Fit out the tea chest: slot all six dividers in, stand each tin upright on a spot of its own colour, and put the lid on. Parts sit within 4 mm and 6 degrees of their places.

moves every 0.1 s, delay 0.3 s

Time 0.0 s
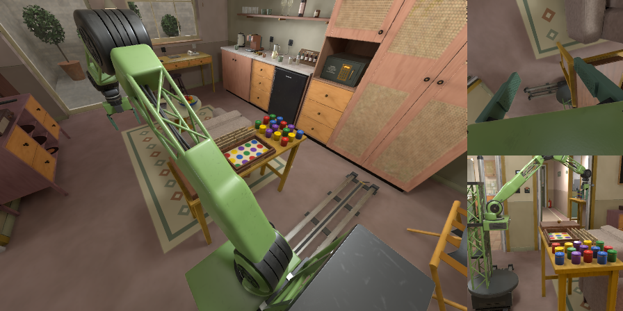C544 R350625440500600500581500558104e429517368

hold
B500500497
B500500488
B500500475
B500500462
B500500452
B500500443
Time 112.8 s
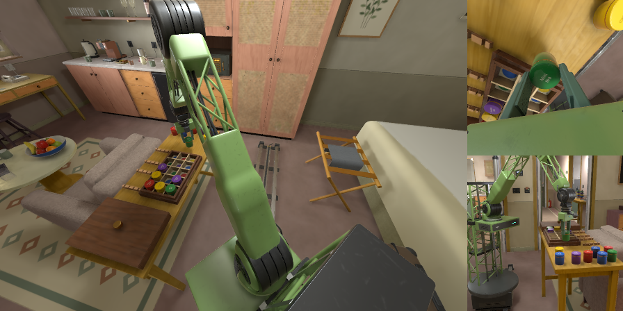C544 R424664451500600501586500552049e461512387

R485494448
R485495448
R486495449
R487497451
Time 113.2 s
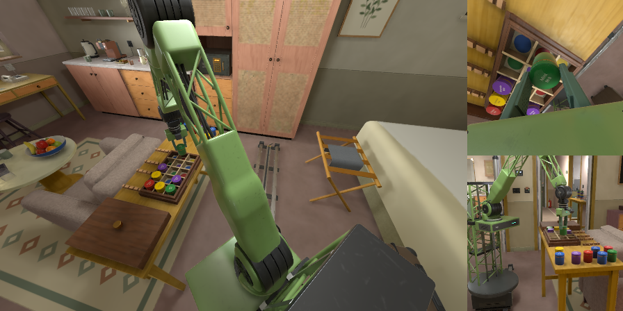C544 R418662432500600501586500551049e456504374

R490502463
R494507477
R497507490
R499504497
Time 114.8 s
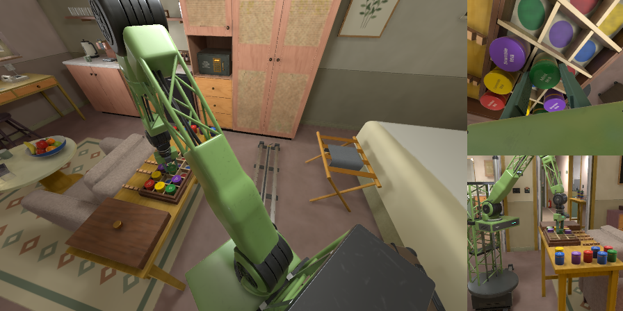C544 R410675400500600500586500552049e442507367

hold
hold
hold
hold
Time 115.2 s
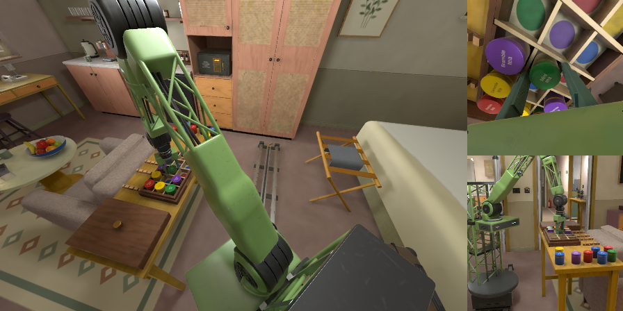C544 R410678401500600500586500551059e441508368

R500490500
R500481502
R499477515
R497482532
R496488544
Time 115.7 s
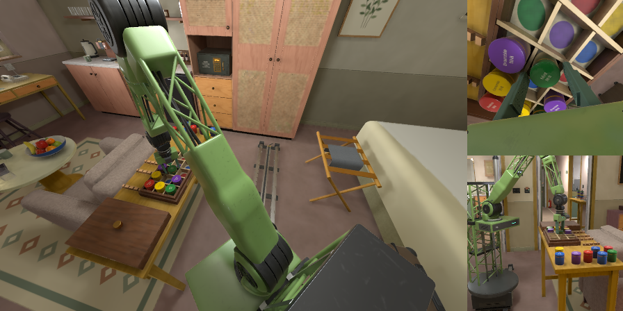C544 R410675400500600500586500552064e442507367

R496493549
R496496552
R495497552
R495497552
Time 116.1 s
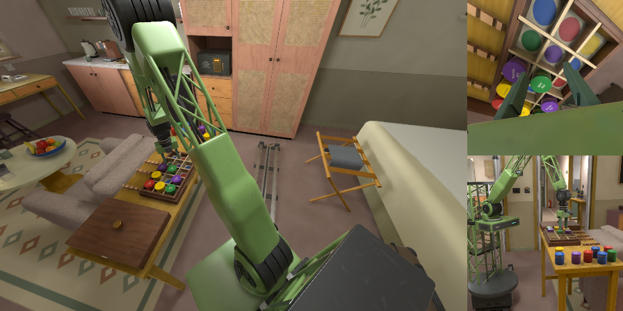C544 R408668415500600500586500551064e447505369

R496498552
R496498552
R496499552
R495500552
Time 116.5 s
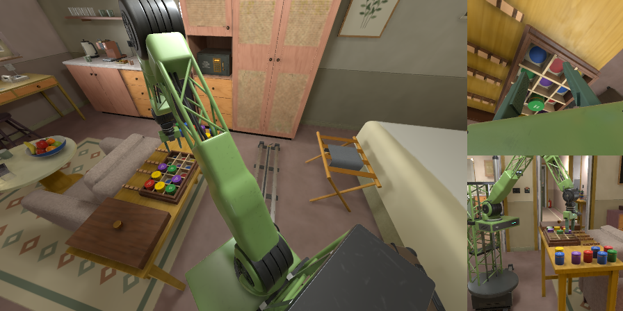C544 R406666438500600499586500552064e449511379

R496501552
R495502552
R495502552
R496503552
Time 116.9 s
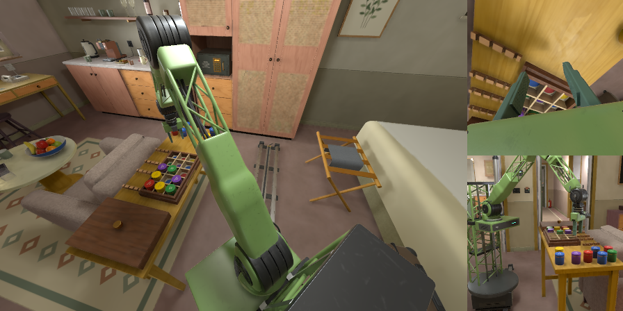C544 R405666457500600499586500552064e450520390

R496503551
R496504551
R496505548
R496509536
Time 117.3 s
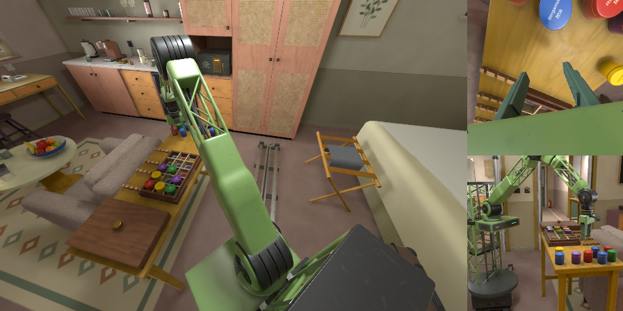C544 R403667483500600499586500552064e450532402

R498512522
R499508510
R500504503
hold
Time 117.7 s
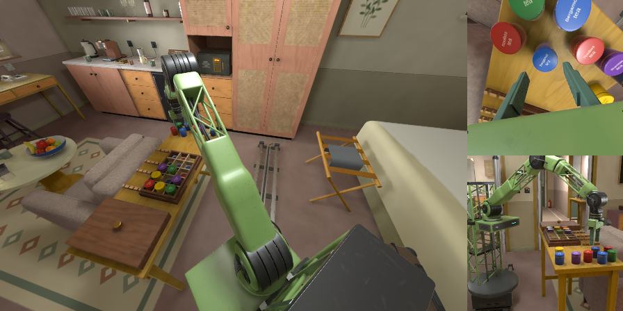C544 R401670500500600499586500552064e449547413

hold
hold
R499513499
R499525500
R499524500
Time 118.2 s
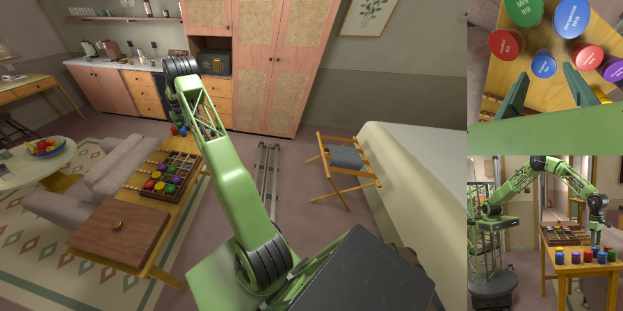C544 R401671502500600500586500552064e449550415

R500511500500500500460
R500502499501500500460
R500501500500500500460
R500499500500500500460
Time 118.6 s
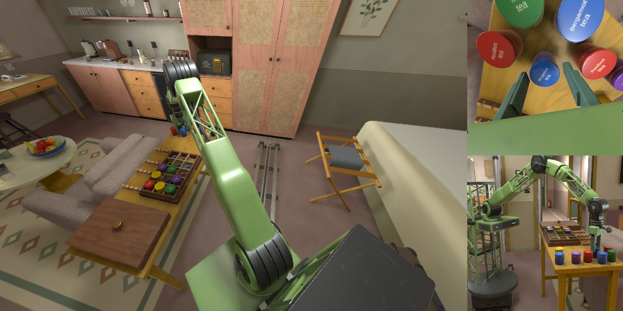C544 R401678502500600500586500552064e448554416

R500499501500500500490
R500499500500500500490
R500500500500500500490
hold
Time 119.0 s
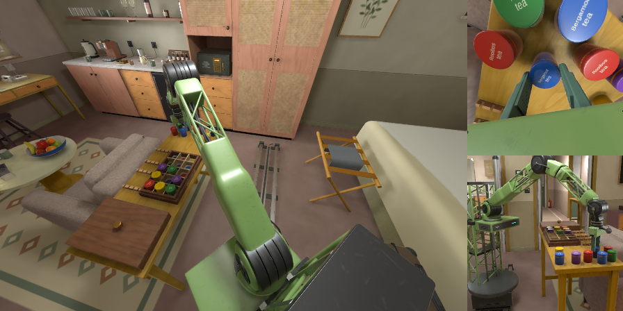C544 R401680502500600500586500552050e448554417

hold
hold
R500489499
R501480496
R501478480
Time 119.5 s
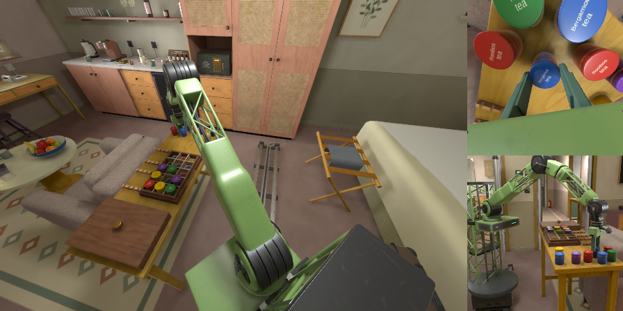C544 R401680502500600500586500552049e448554417

R501484463
R502487452
R503489449
R502491448
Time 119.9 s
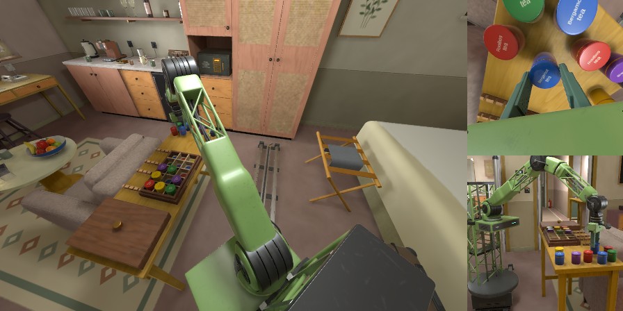C544 R401674500500600500586500552049e449548413

R502490448
R502490448
R502491448
R502491448
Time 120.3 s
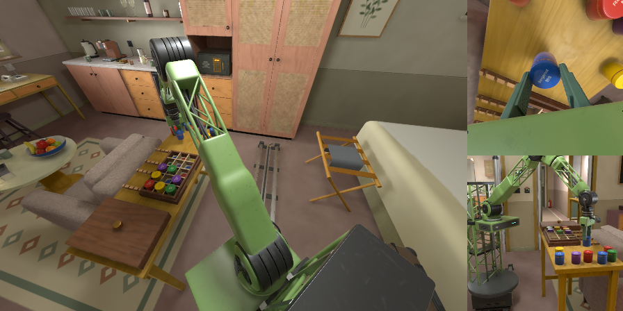C544 R402669480500600501586500552049e449532401

R502491448
R502492448
R502493448
R502493448
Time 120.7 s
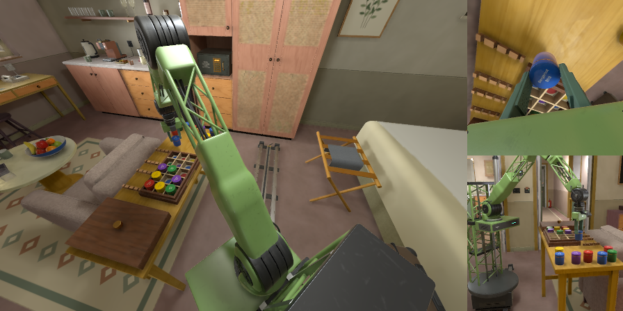C544 R403665455500600501586500552049e449519388

R502493448
R502493448
R502495447
R502497448
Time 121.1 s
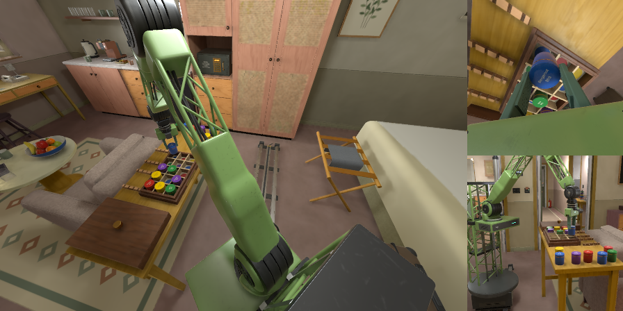C544 R404662435500600501586500552049e449508375

R502498448
R502499448
R502500450
R502504461
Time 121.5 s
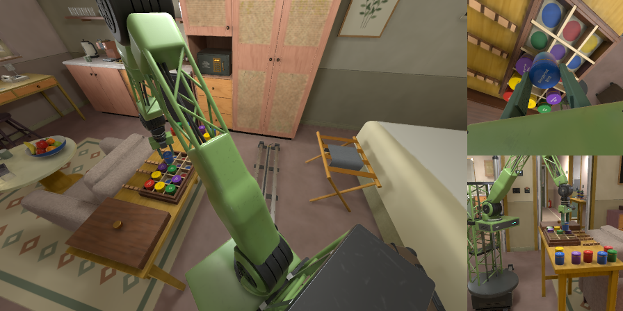C544 R405659409500600501586500552049e448500362

R501508475
R501507488
R500504496
hold
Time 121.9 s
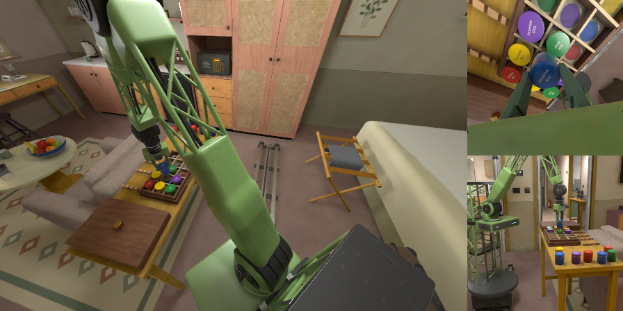C544 R405660389500600501586500552049e447495351

hold
hold
hold
R500514500
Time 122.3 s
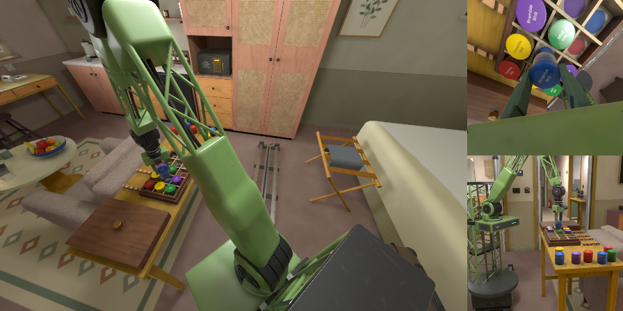C544 R406662385500600500586500552049e445496350

R500527499
R500532499
R500527499
R500520500
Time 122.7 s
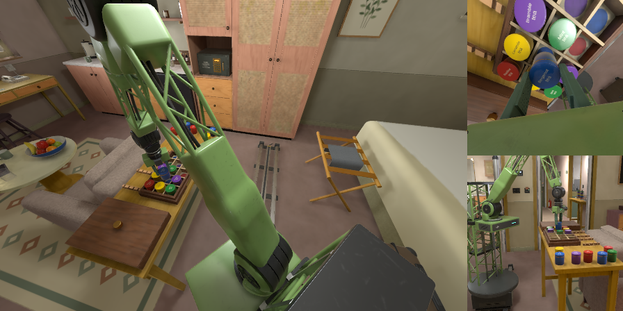C544 R406666386500600500586500552049e444497352

R500513501
R501505500
R500503500500500500514
hold
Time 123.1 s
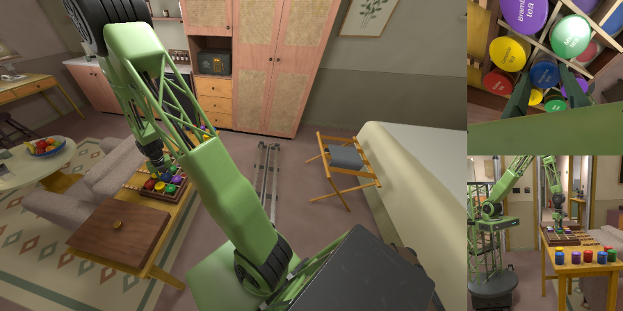C544 R406676385500600500586500552049e437505357

hold
hold
hold
hold
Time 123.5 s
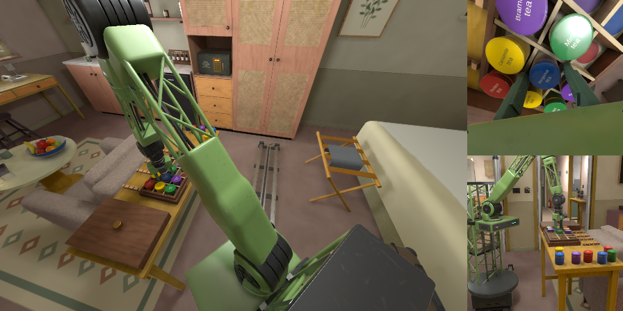C544 R406678385500600500586500552064e436506359

R500489500
R501479503
R508477516
R515483533
R520489544
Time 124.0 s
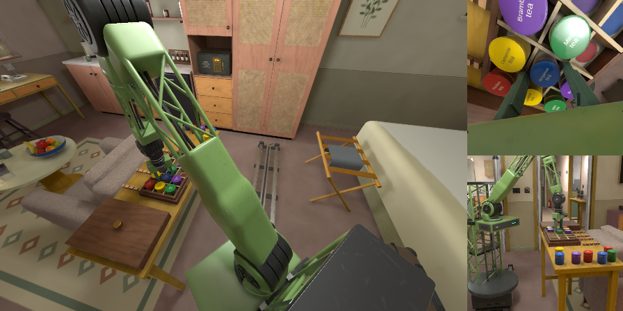C544 R406676385500600500586500552064e437505358

R522493548
R522496550
R522497550
R522498550
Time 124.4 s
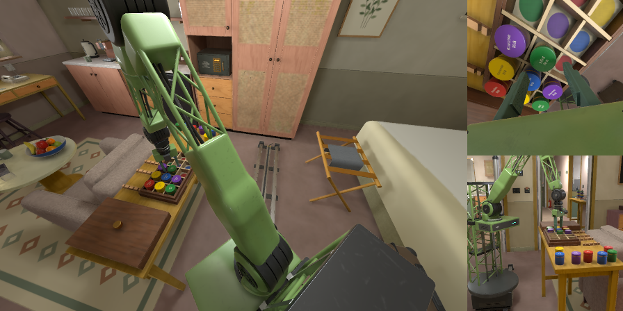C544 R413668400500600500586500552064e446501361

R523498550
R523498550
R522499550
R522500550
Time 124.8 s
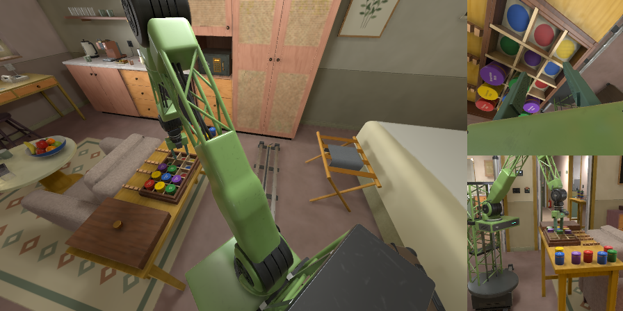C544 R422667422500600500586500552064e455503373

R523500550
R523501550
R522503550
R522503550
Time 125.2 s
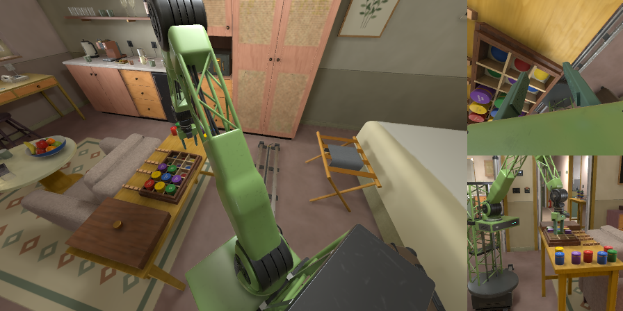C544 R432666443500600500586500552064e463508384

R523503550
R522504550
R521505547
R516508535
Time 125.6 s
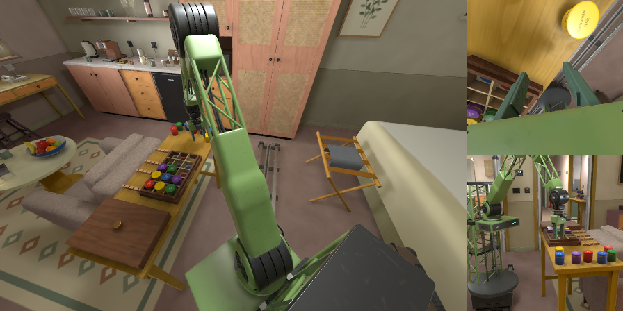C544 R442667465500600500586500552064e471514395

R510511521
R504509510
R501505503
hold
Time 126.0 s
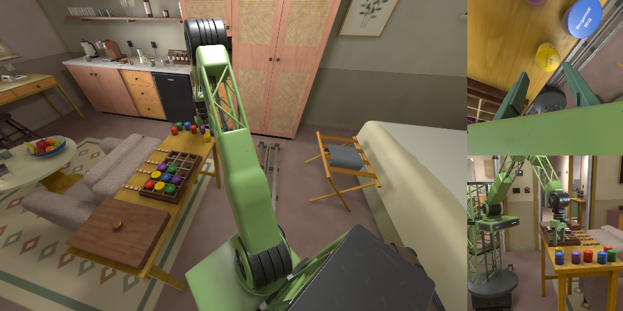C544 R450670482500600500586500552064e477523406

hold
hold
R499513500
R499524500
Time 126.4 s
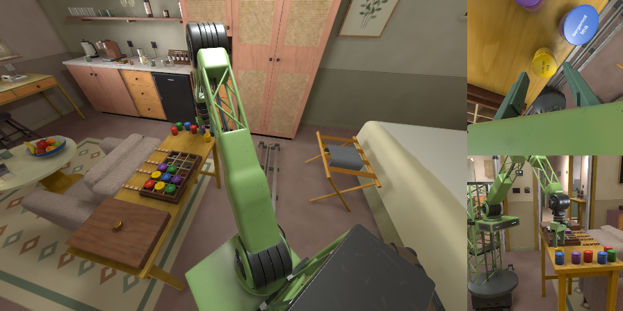C544 R451672484500600500586500552064e477525408

R499522501
R500510500500500500460
R500503500500500500460
R500501500500500500460
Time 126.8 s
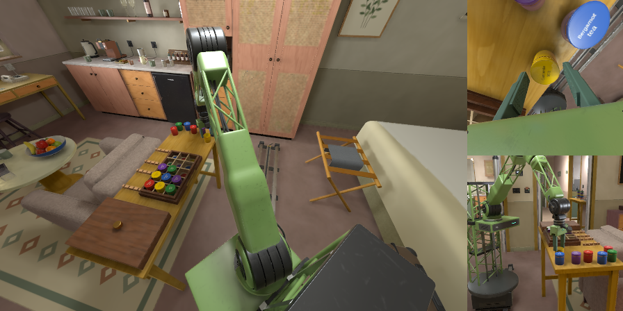C544 R450677484500600500586500552064e476528410

R500499500500500500460
R500499500500500500490
R500500500500500500490
R500500500500500500490
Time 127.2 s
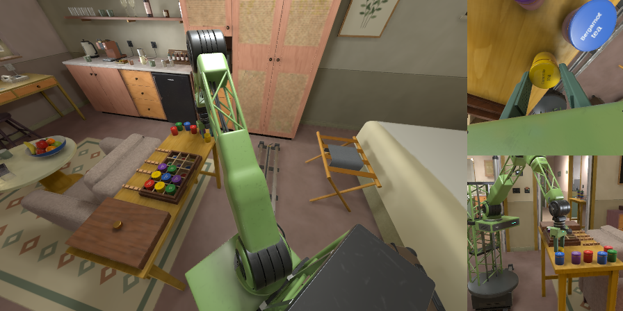C544 R450680484500600500586500552050e476530412

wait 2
R500489499
R499479496
R494475480
R488480464
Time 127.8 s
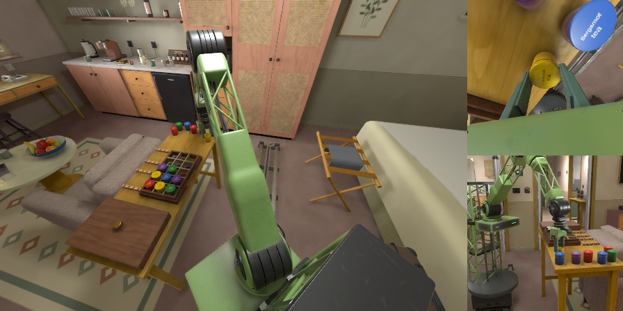C544 R450679484500600500586500552049e476530412

R485482454
R485485451
R484488450
R484489449
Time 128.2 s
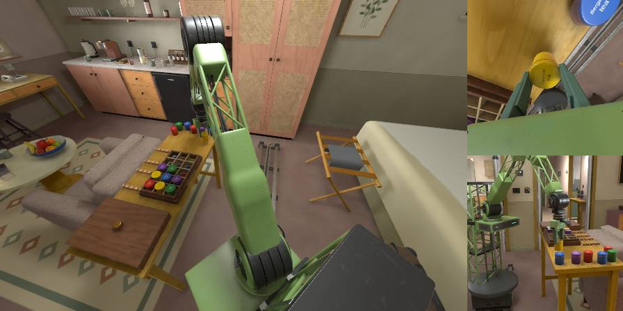C544 R448671476500600500586500552049e475521404

R484491449
R484493449
R484495449
R485496452
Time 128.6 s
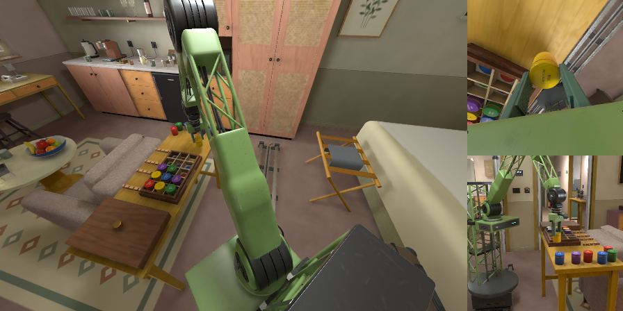C544 R440665452500600500586500552049e471510391

R488502464
R492507478
R497508491
R499504497
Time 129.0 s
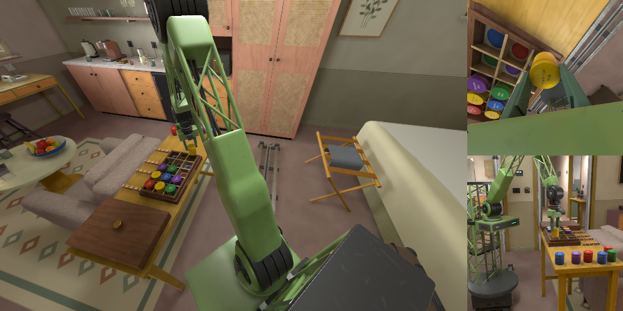C544 R433663431500600501586499552049e466503378

hold
hold
hold
R500512499
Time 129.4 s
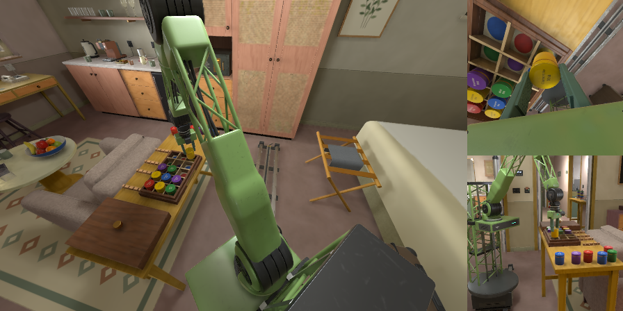C544 R432665427500600500586500552049e463503377

R501523499
R500526500
R500520500
R500514500
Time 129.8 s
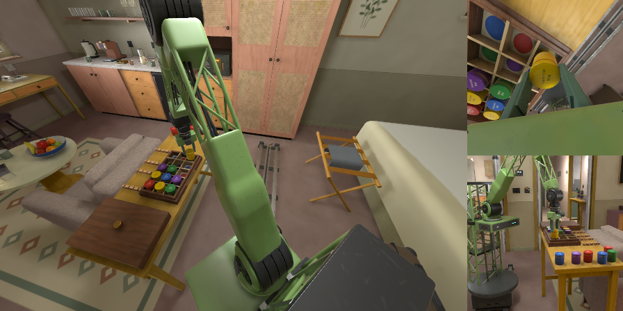C544 R432669427500600500586500552049e462504378

R500509500
R500504500
R500502500500500501515
R500501500
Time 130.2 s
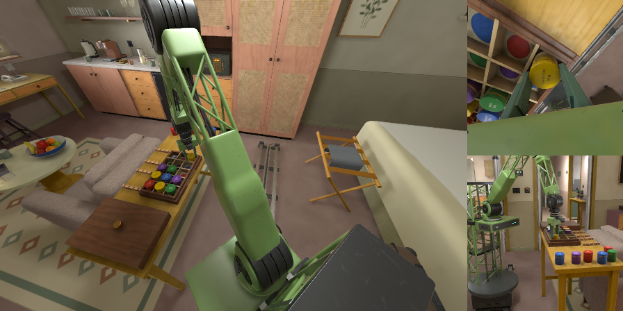C544 R432677427500600500586500552049e459509383

hold
hold
hold
hold
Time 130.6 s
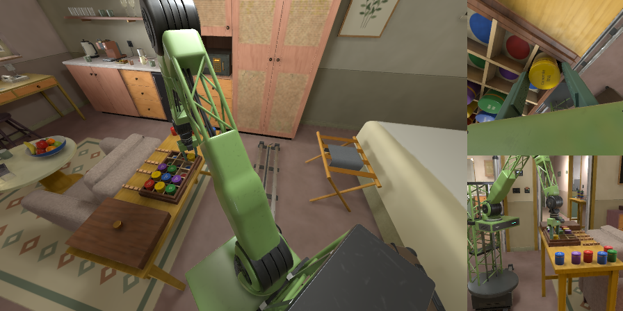C544 R432678427499600500586501552065e459510384

R500489500
R499479502
R491477514
R482483529500501499500
R475489540
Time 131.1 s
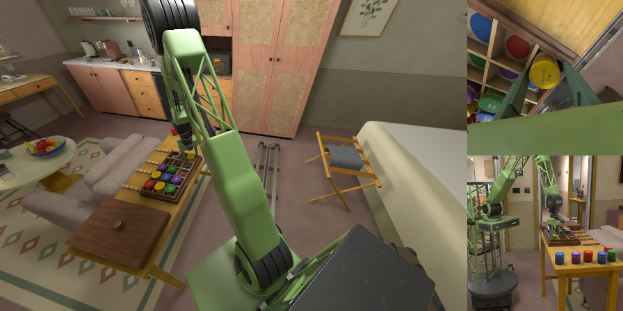C544 R432676426500600500586501552065e460509383

R473492544500501500500
R472496545
R472497545
R471498546501501500500
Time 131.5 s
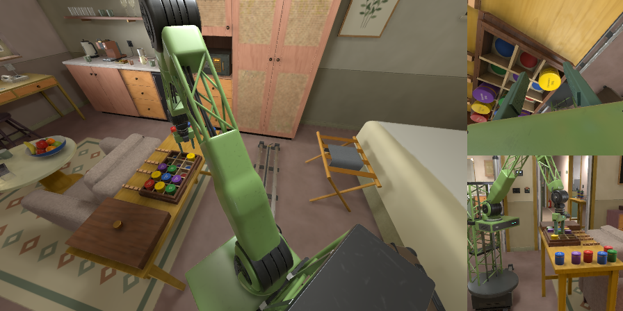C544 R425668438500600500586500551065e459509383

R471499546
R472499545501501501500
R472500545
R471501546500501500500
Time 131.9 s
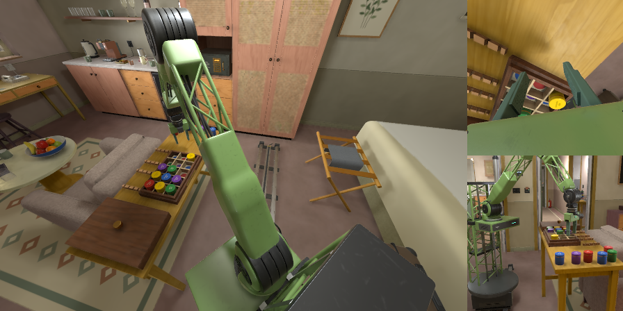C544 R413666457500600500587500550065e454518391

R471502546500501500500
R472503546
R472504545501501501500
R472505545
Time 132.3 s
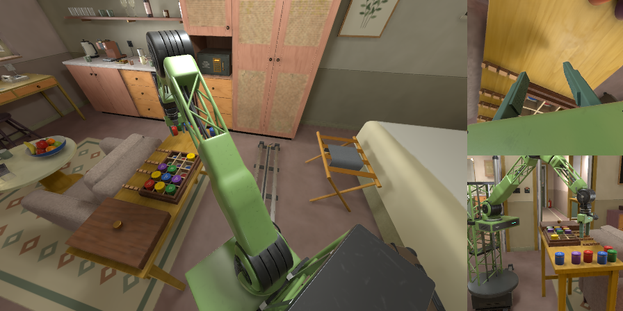C544 R402666474500600500587500549065e448531400

R473506543501501500500
R480509533
R487512520
R495508509
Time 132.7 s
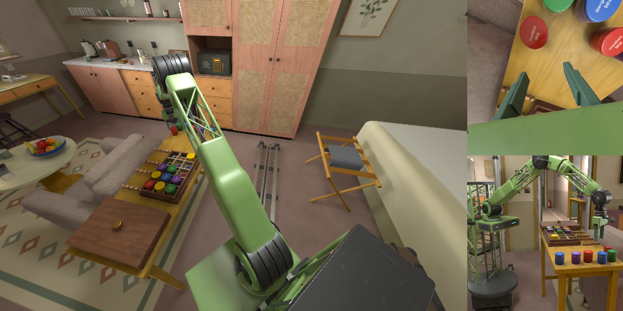C544 R389667497500600500588500548065e442549410

R498505502
R500501500
hold
hold
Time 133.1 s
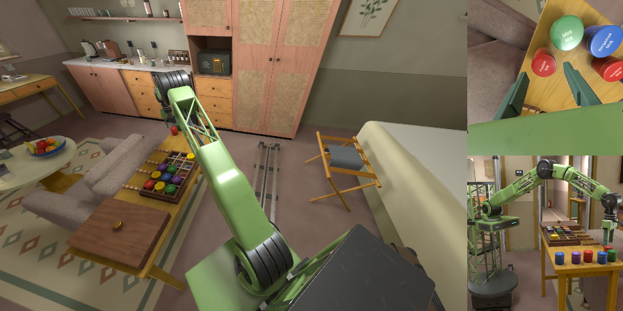C544 R383671506500600500588500547065e439563416

hold
R500513500
R499525500
R499523500
R500511500500500500460
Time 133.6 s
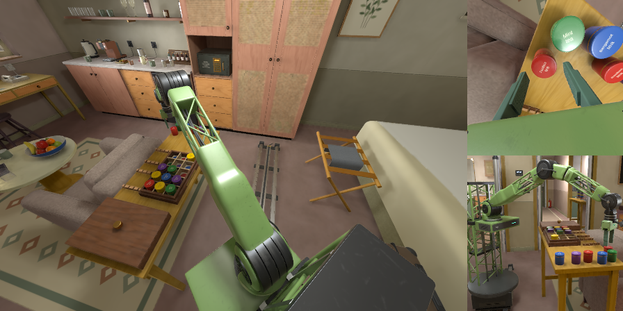C544 R382671507500600500588500547065e439562416

R500502500500500500460
R500501500500500500460
R500499500500500500460
R500499500500500500490
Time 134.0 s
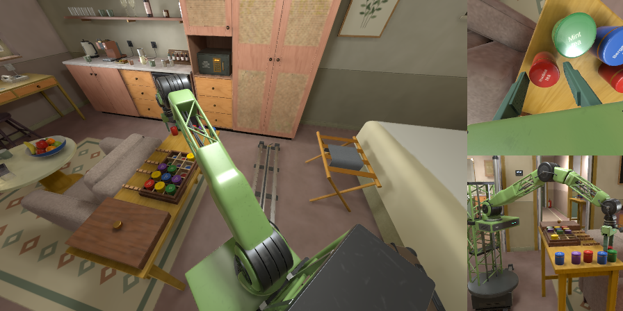C544 R382679507500600500588500547064e437567418

R500500500500500500490
R500499500500500500490
hold
hold
